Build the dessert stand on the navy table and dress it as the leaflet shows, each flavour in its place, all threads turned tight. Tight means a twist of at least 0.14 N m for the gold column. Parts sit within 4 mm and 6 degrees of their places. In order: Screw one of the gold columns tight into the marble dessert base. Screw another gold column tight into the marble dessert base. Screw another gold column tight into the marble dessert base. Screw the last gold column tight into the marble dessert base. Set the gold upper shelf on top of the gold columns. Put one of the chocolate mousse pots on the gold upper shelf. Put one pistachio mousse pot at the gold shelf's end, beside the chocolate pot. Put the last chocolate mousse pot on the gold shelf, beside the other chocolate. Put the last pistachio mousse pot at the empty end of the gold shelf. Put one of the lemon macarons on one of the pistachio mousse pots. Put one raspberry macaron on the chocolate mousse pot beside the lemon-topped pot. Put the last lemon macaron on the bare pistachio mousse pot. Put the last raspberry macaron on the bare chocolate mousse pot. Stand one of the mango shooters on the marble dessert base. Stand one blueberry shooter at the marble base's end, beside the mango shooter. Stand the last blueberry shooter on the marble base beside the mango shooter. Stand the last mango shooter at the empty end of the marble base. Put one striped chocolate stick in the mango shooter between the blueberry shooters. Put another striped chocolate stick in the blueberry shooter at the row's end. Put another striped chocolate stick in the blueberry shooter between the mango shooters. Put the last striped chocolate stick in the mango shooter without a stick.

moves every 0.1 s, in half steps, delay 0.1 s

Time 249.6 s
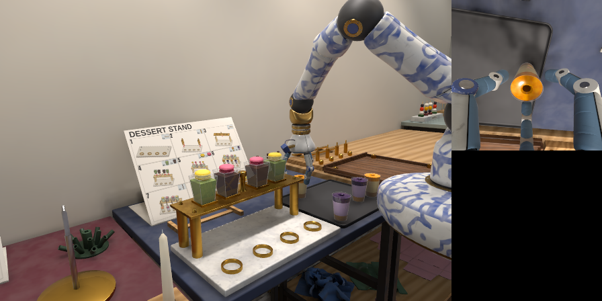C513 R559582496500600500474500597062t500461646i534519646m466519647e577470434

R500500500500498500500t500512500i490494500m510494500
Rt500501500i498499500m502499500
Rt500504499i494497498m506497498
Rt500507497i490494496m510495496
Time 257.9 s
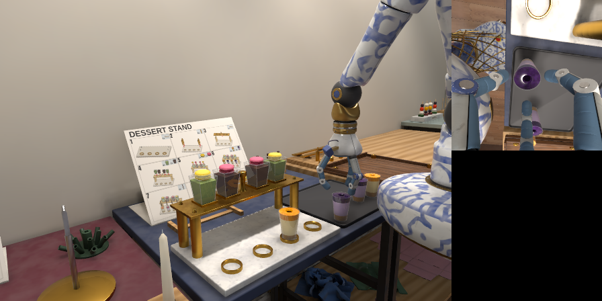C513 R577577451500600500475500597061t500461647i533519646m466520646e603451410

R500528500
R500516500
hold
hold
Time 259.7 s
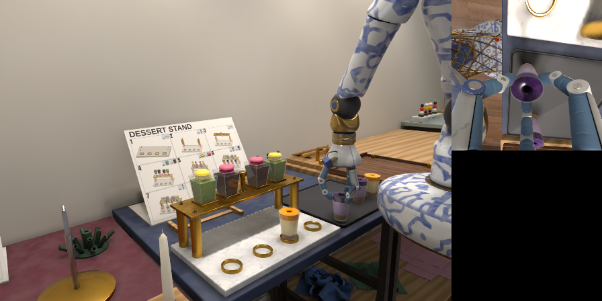C513 R577582451500600500474500597042t500472646i525514646m474515646e600452412

R493446495e550480475
R481430486e561478469
R466432474e553484469
R447442462e534494464
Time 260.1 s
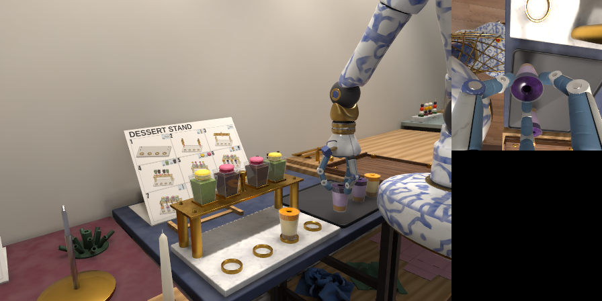C513 R575573450499600500474500597042t500472646i525514646m474515646e608449408

R433452451e510506459
R423470444
R426488446
R440510457
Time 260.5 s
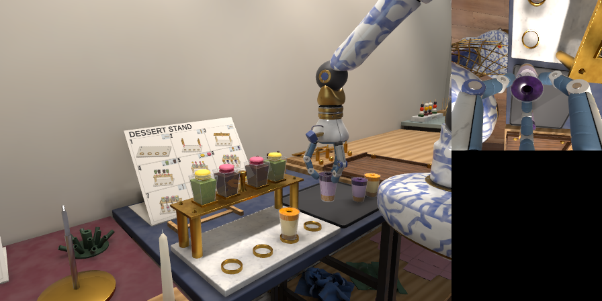C513 R562563441500600501474499597042t500472646i525514646m474515646e611450400

R457528470
R474544483
R486550491
R495534497i490496497
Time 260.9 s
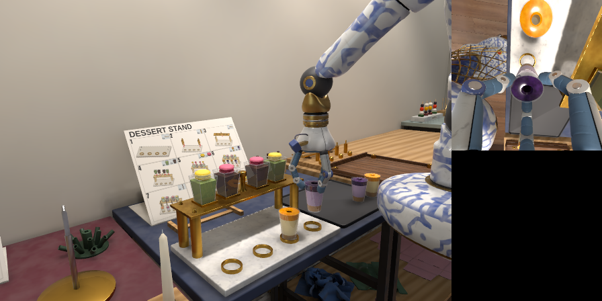C513 R552568434500600501474499597042t500472646i525514646m474515646e603455395

R500512500
hold
hold
R500510500498498502500
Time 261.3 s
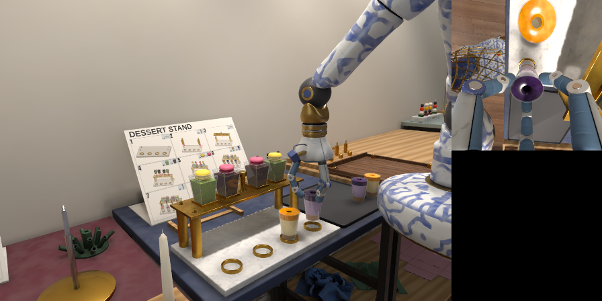C513 R552573433500600500474500597042t500472646i525515646m474515646e600457395

R500522500499498504500
R500524502
R500518502e487510495
R502514500
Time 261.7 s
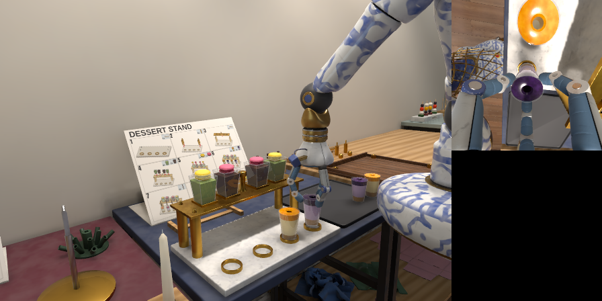C513 R552577433498600500473500596042t500472646i525515646m474515646e598458396

R502510500
R500506500
hold
hold
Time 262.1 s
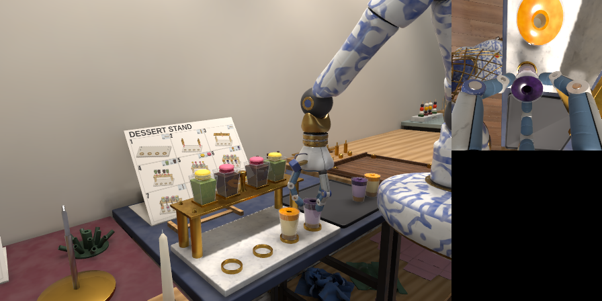C513 R552579433498600500473500596042t500472646i525515646m474515646e597459395

hold
Rt500503499i495497498m505497498
Rt500501500i499500500m501500500
Rt500499500i501501500m499500500
Rt500498500i501501500m499501500
Rt500498500i502501500m498501500
Rt500497500i502501500m498501500
Rt500491500i507504500m493504500
Rm495503500
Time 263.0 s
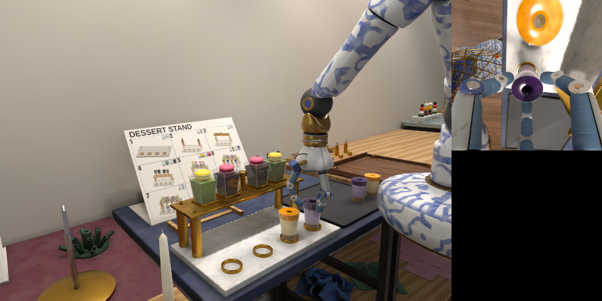C513 R552579433498600500473500596049t500469647i528516647m471517647e597459395

hold
Ri502501500
R500494500
R500468502
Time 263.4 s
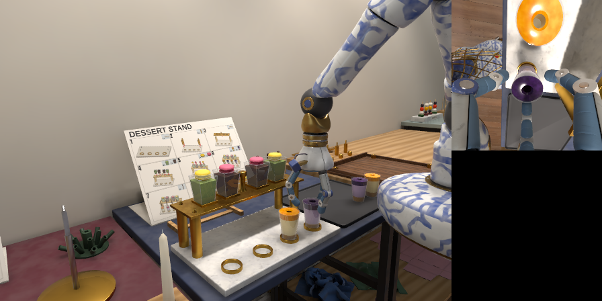C513 R552579433498600500473500596062t500461647i533520647m466520647e597459395

R501436504500498500500
R500408510
R501396522500498498500
R500396541500496498500e550470524
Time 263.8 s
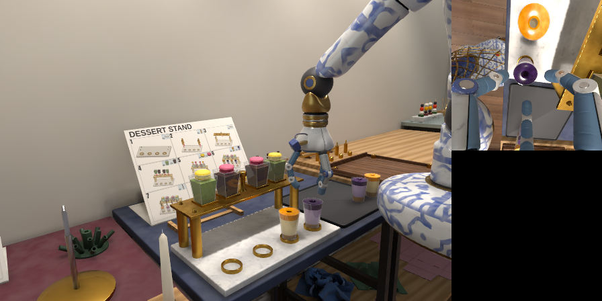C513 R552564435497600500472500596062t500461647i533520647m466520647e605454397

R504404558500492498500e537476531
R508420576502488498500
R515436593502486498500
R527458603502482498500
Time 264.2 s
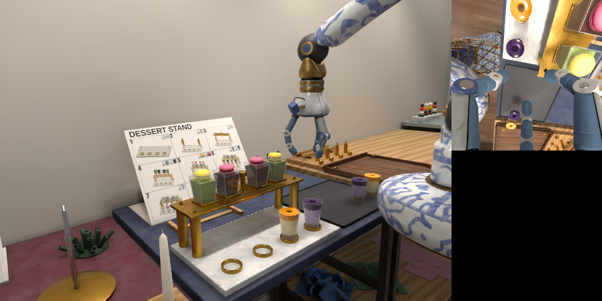C513 R553546448498600500466500594062t500461647i533520647m466520647e613448404

R540476604502478498500
R556492601502476498500
R568504592502476500500e508492541
R583514577502476500500
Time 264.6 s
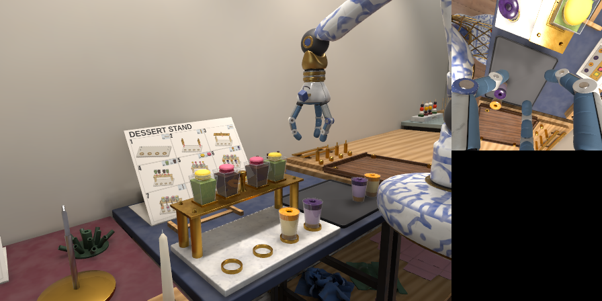C513 R564542472499600500450500586062t500461647i533520647m466520647e615445417

R593520563502476498500
R600528547502478498500
R603538534502480498500
R601552522502482498500
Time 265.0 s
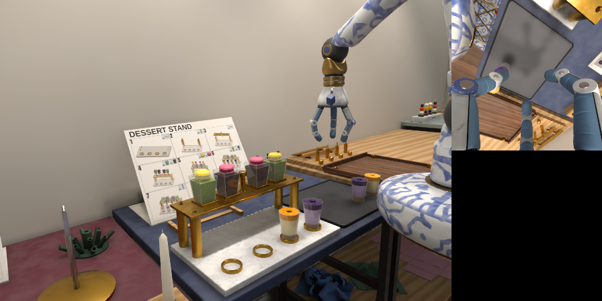C513 R581546482499600500438500578062t500461647i533520647m466520647e621443424

R593566514502486498500
R575582505502490500500
R555594501500494500500
R537594501
